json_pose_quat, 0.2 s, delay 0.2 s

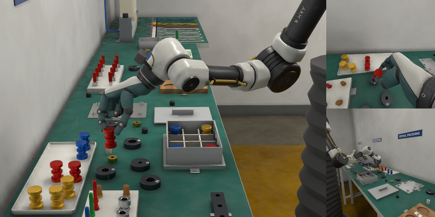R 478 -409 126, 39 19 -90, 50 -86 3, 13, tips 15 27 124, 15 67 125, 6 45 64, -10 42 56, -22 42 51. Base. Camera 877 531 551, -47 -81 -35, -86 50 0
{"arm": {"position": [0.478, -0.409, 0.126], "rotation": [0.043, -0.940, -0.258, -0.220], "gripper": 0.013, "thumb": [0.015, 0.027, 0.124], "index": [0.015, 0.067, 0.125], "middle": [0.006, 0.045, 0.064], "ring": [-0.010, 0.042, 0.056], "little": [-0.022, 0.042, 0.051]}, "base": [0.000, 0.000, 0.000]}

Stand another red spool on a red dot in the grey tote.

{"arm": {"position": [0.373, -0.413, 0.130], "rotation": [0.010, -0.970, -0.101, -0.222], "gripper": 0.000, "thumb": [0.015, 0.038, 0.122], "index": [0.016, 0.056, 0.122], "middle": [0.006, 0.045, 0.063], "ring": [-0.011, 0.042, 0.056], "little": [-0.021, 0.042, 0.051]}}
